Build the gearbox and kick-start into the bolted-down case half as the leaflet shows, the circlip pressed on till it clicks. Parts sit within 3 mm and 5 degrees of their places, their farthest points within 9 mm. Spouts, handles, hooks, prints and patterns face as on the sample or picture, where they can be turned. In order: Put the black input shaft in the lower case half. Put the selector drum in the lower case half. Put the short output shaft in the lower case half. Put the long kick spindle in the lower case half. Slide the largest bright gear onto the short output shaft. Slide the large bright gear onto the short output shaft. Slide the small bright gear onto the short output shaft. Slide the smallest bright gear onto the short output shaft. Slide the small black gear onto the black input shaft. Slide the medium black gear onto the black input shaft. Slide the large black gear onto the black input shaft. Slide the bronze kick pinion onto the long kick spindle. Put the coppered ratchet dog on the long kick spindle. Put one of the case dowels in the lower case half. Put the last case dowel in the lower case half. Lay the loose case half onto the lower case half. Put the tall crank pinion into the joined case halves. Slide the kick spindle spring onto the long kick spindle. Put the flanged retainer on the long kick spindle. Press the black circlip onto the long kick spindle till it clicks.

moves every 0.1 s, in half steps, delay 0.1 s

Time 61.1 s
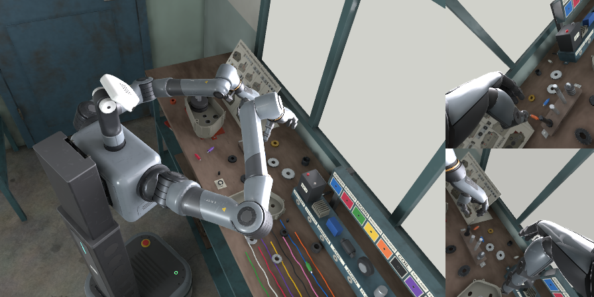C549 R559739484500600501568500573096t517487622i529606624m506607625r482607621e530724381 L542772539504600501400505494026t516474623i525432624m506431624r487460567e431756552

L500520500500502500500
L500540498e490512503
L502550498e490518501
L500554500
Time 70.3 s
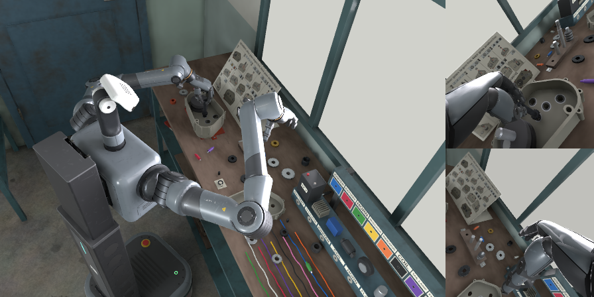C549 R559739484500600501568500573096t517487622i529606624m506607625r482607621e530723381 L493792581507600500400507494005t516464623i525442624m506444624r486458556e379766562

L500482500
L500484498
hold
L500496500
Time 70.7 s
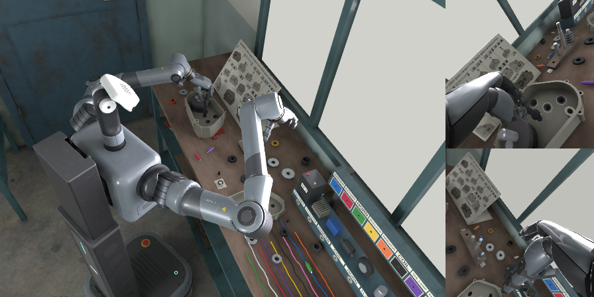C549 R559739484500600501568500573096t517487622i529606624m506607625r482607621e530723381 L493789581507600500400507494005t516464623i525442624m506444624r486458556e380765562

hold
hold
hold
hold
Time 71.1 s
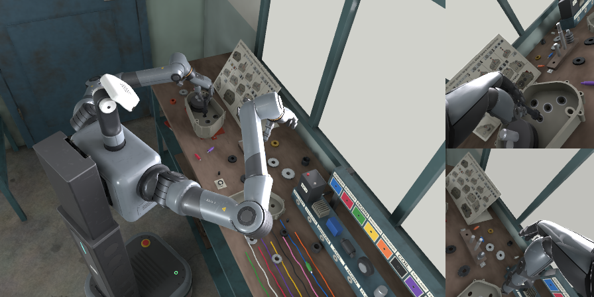C549 R559739484500600501568500573096t517487622i529606624m506607625r482607621e530723381 L493789581507600500400507494005t516464623i525442624m506444624r486458556e380765562

hold
L500500498502500502500
L500502498
L500504498502500502500
L498504498502500502500
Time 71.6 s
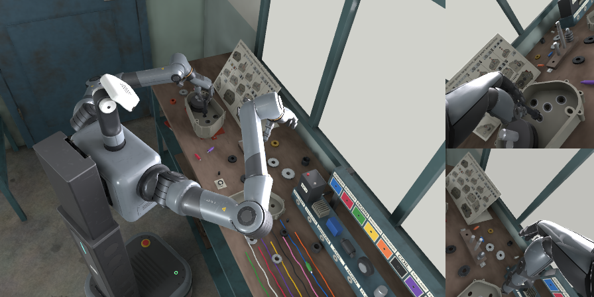C549 R559739484500600501568500573096t517487622i529606624m506607625r482607621e530723381 L493790581506600501400506494005t516464623i525442624m506444624r486458556e380765562

L500504498502500502500
L500506498502500502500
L500506500
L500508500
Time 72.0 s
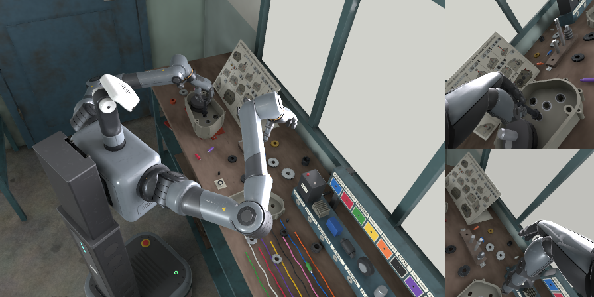C549 R559739484500600501568500573096t517487622i529606624m506607625r482607621e530723381 L493792581505600502400505494005t516464623i525442624m506444624r486458556e380765562

L500510500
L498510500
L498508500
L500508498
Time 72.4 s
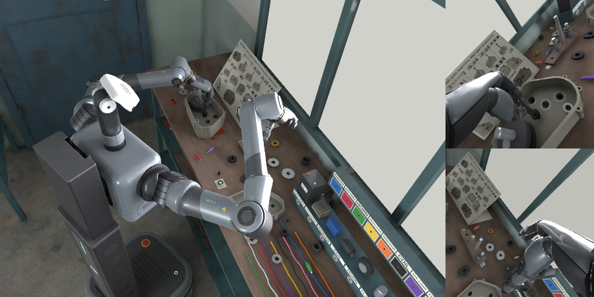C549 R559739484500600501568500573096t517487622i529606624m506607625r482607621e530723381 L493794581505600502400505494005t516464623i525442624m506444624r486458556e380766562

L500508498
L500510500
L500510500
L500506500
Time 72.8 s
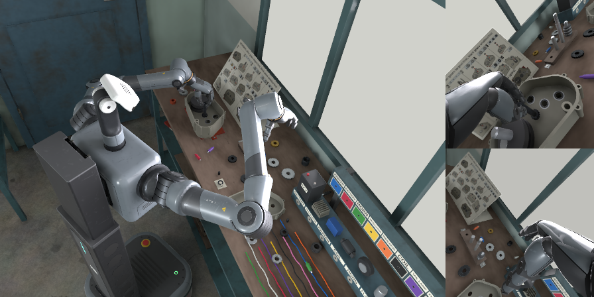C549 R559739484500600501568500573096t517487622i529606624m506607625r482607621e530723381 L493796581505600502400505494005t516464623i525442624m506444624r486458556e380767561

L500498500
hold
hold
hold
L498498498
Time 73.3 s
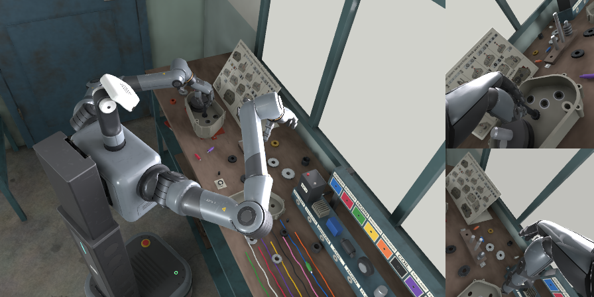C549 R559739484500600501568500573096t517487622i529606624m506607625r482607621e530723381 L493796581505600502400505494005t516464623i525442624m506444624r486458556e380767561

hold
L500500500t502486496i499507498m500507497
L500500500t501495498i500503499m500503499
Lt500501500i500499500m500499500
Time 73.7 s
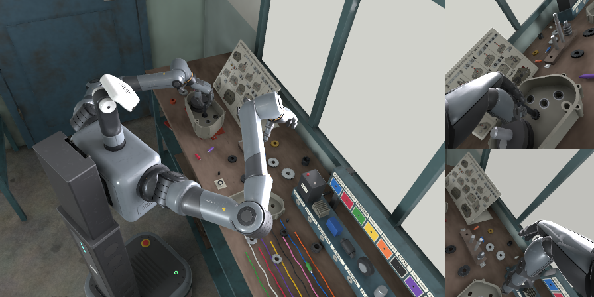C549 R559739484500600501568500573096t517487622i529606624m506607625r482607621e530723381 L493796581505600503400505494005t516465623i525442624m506444624r486458556e380767561

Lt500501500i500499500
Lt500501500i500498500m500498500
Lt500502500i500498500m500497500
Lt500505500i501495500m500493500r500500501
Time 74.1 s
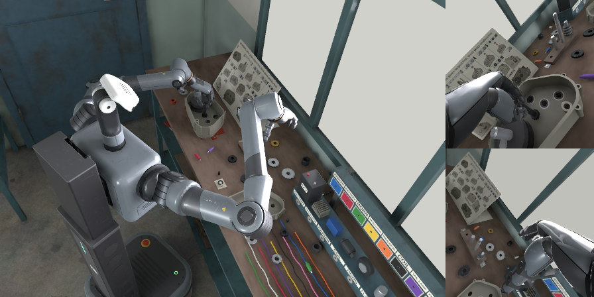C549 R559739484500600501568500573096t517487622i529606624m506607625r482607621e530723381 L493796581505600502400505494009t516467623i525440624m506442625r486458556e380767561

Lt500506500i501494500m500492500r500501505
Lt500504500i500496500m500494500r500503506
Lm500498500r500502507
Lr500501505
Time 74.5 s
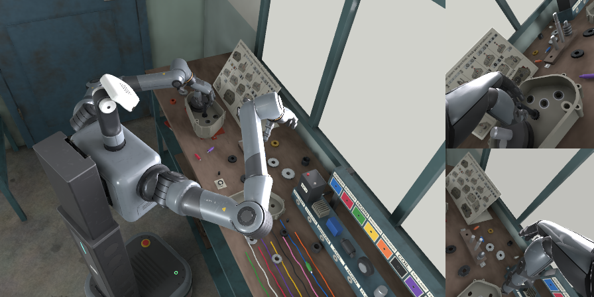C549 R559739484500600501568500573096t517487622i529606624m506607625r482607621e530723381 L493796581505600502400505494021t516472623i525434624m506434625r487460561e380767561

L500498500t500502500i500498500m500498500r500500504
L496482502t501503500i500497500m500497500
L493462505500498500500
L476450515500492500500r500500501
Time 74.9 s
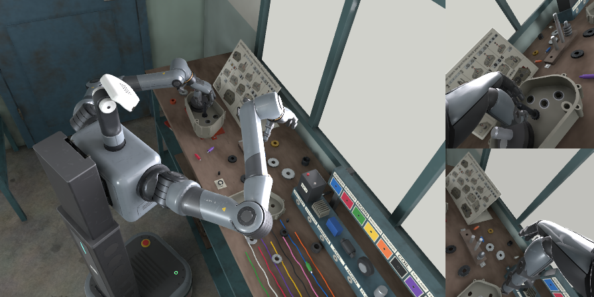C549 R559739484500600501568500573096t517487622i529606624m506607625r482607621e530723381 L492794581505600503400505494025t517474623i525432624m506432625r487460566e379765562

L455450526498486500500t500501500
L440476533498484500500
L440514533500484500500
L461550525500488500500
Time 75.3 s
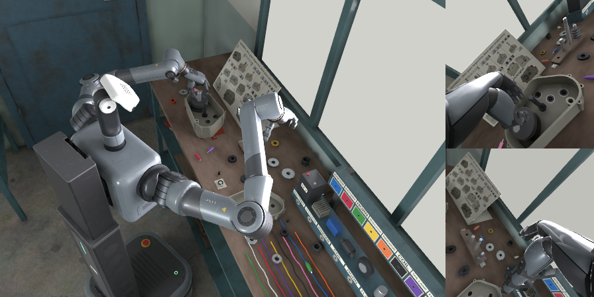C549 R559739484500600501568500573096t517487622i529606624m506607625r482607621e530723381 L482787587505600502401505484027t517475623i525431624m506431625r487460567e369762561

L485574510
L500570502
L502554500
L500530502
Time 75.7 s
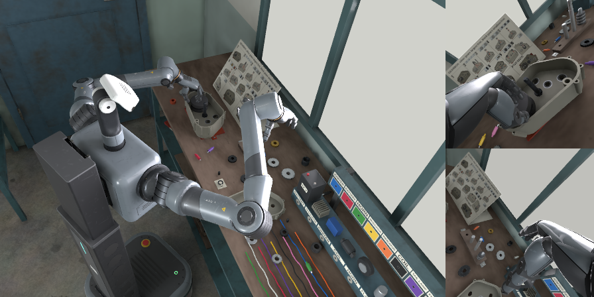C549 R559739484500600501568500573096t517487622i529606624m506607625r482607621e530723381 L479800589505600503402506480027t517475623i525431624m506431625r487461566e367766558

Lm500499500r500499501
Lr500499501
Lt500502501
L500516502
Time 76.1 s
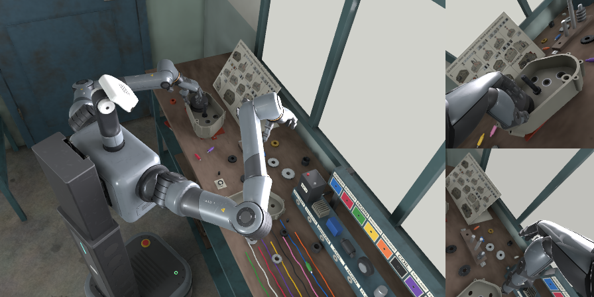C549 R558739484500600501568499573096t517487622i529606624m506607625r482607621e530723381 L478800589506600504402506480027t517474623i525431624m506431625r487460566e367767558

L500498502r500499502
L500478500r500499502
L500454500m500501500
L500444498
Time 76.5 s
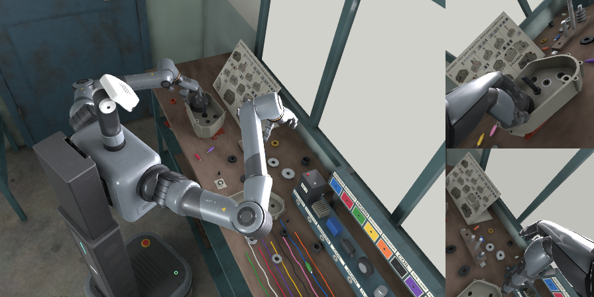C549 R559739484500600501568500573096t517487622i529606624m506607625r482607621e530724381 L478798589505600502402505480028t517476624i525431624m506430625r487460568e367765559

L498456496r500500499
L498472498
L500488500
L502496500
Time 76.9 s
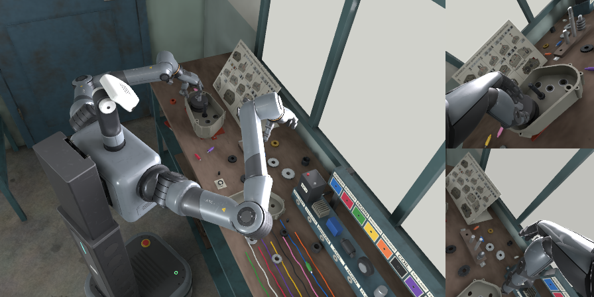C549 R559739484500600501568499573096t517487622i529606624m506607625r482607621e530723381 L478789589505600503402505480028t517476624i525431624m506431625r487459567e367762560

hold
Lt500500499
hold
hold
hold
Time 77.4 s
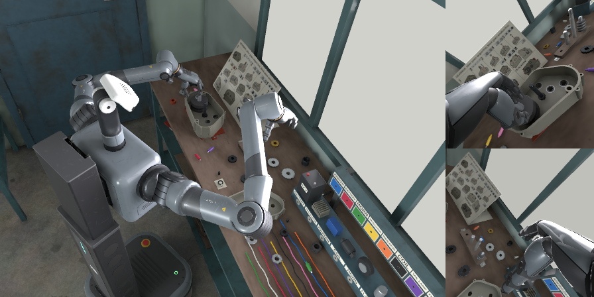C549 R559739484500600501568500573096t517487622i529606624m506607625r482607621e530723381 L478789589505600502402505480028t517476623i525431624m506431625r487459567e367762560

hold
L481504510500496500500
L464508522500490500500
L459508527498488500500
L463508525498490502500
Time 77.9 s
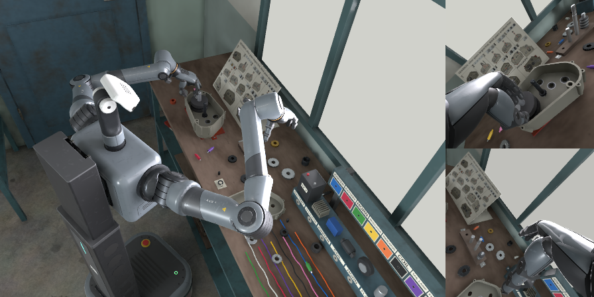C549 R559739484500600501568500573096t517487622i529606624m506607625r482607621e530723381 L473790592505600503403505475028t517476623i525431624m506431625r487459567e362761558

L478506515500494502500
hold
hold
hold
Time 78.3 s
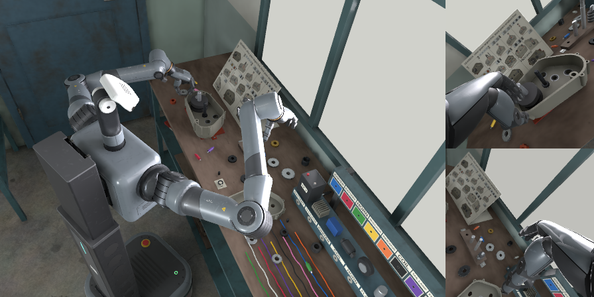C549 R559739484500600501568500573096t517487622i529606624m506607625r482607621e530723381 L469791595504600502404504472028t517476623i525431624m506431625r487459567e360760558

Le496490500
R500490500e500492500 L500492500e498484500
R500476500e500478500 L500476500e500476500
R500462500e500466500 L500462498e500466500
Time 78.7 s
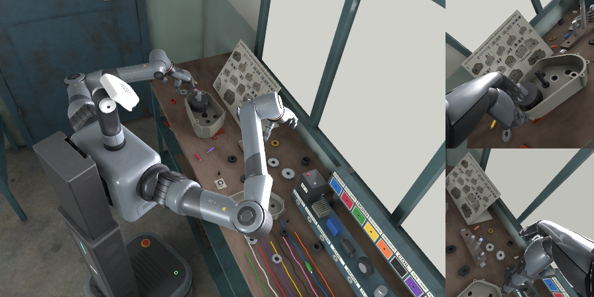C549 R559738484500600501568500573096t517487622i529606624m506607625r482607621e530721381 L469790594504600502404504472028t517476623i525431624m506431625r487459567e360757558

R498452500e502464504 L498450498e500458500
R498454500e504464503 L498452500e500458500
R500456500e500460500 L500456500e500458500
R502462500e500460500 L500462500e500462500
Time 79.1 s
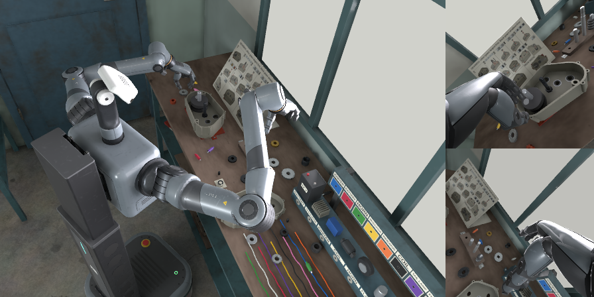C549 R559728484500600501568500573096t517487622i529606624m506607625r482607621e530713382 L469779594504600502404504472028t517476623i525431624m506431625r487459567e360748558

R500460498e500460500 L500462500e500462500
R500460498e500460500 L500460500e500460500
R500462500e500460498 L500462500e500460500
R500466500e498456496 L500466500e498460498
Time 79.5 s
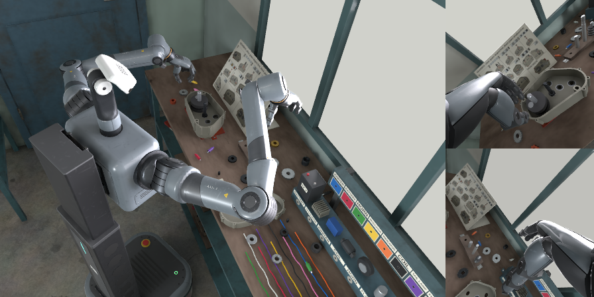C549 R559719484500600501568500573096t517487622i529606624m506607625r482607621e530704382 L469770594504600502404504472028t517476623i525431624m506431625r487459567e360739558

R500476500e495460495 L500478500e498468498
L500490500
hold
hold
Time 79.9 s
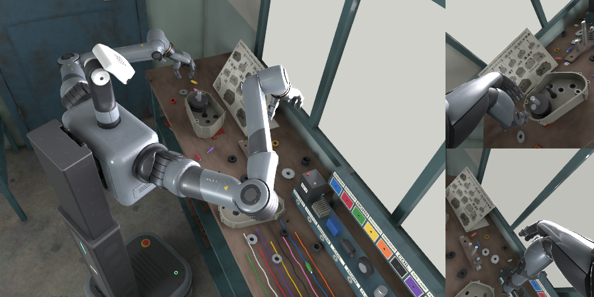C549 R559715484500600501568500573096t517487622i529606623m506607625r482607621e530699381 L469767594504600502404504472028t517476623i525431624m506431625r487459567e360735558

hold
hold
B500500499
B499500494
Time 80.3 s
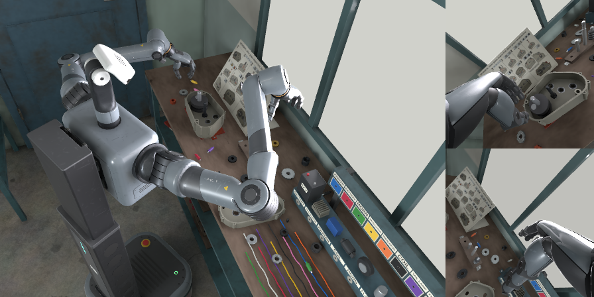C549 R559715484500600501568500573096t517487622i529606623m506607625r482607621e530699381 L469767594504600502404504472028t517476623i525431624m506431625r487459567e360735558

B498500485
B497500473
L502498496 B496500462
R501500494 L503498496 B495500453
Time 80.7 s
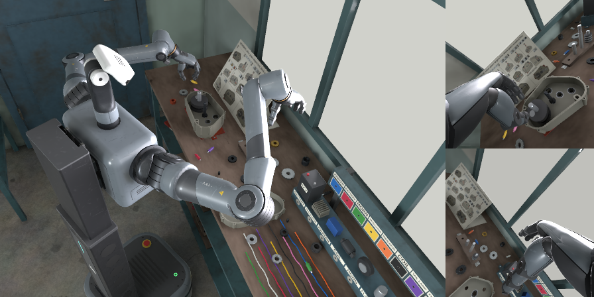C549 R561715473500600500573500568096t517487622i529606623m506607625r482607621e524699372 L479767589504600502402504479028t517476623i525431624m506431625r487459567e368735561

B495500446
B494500439
B493501433
R500498498 L500498500 B492501428
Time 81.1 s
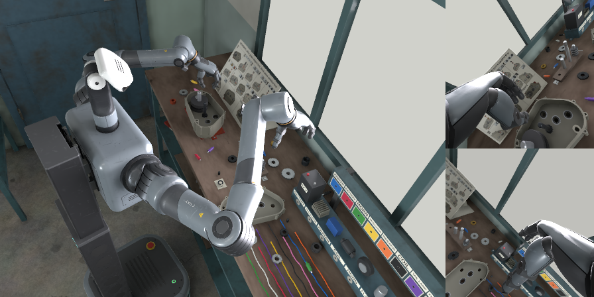C549 R563715444500600501584500554096t517487622i529606623m506607625r482607621e508699351 L504767573504600501400504497028t517476623i525431624m506431625r487459567e389735565

L502498498 B492501424
B491501422
B491501421
B491501421
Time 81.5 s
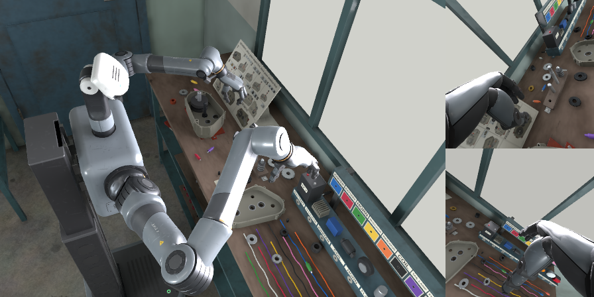C549 R556715406500600501595500532096t517487622i529606623m506607625r482607621e481699329 L530767546504600500402504521028t517476623i525431624m506431625r487459567e417735566

B492501423
B492501427
B493501431
B493501437
